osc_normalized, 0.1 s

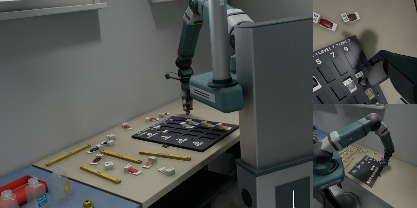R 556 35 66, -59 38 -71, 50 -51 -70, 14, tips 15 26 124, 15 68 125, 6 43 74. Base. Camera -1019 707 582, 92 -30 -26, -34 -93 -11

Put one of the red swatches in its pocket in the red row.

[0.079, 0.070, -0.001, 0.011, -0.110, 0.233, 0.70, 0.000, 0.000, 0.000, 0.000, 0.000, 0.000, 0.000, 0.000, 0.000, 0.000, 0.000, 0.000]
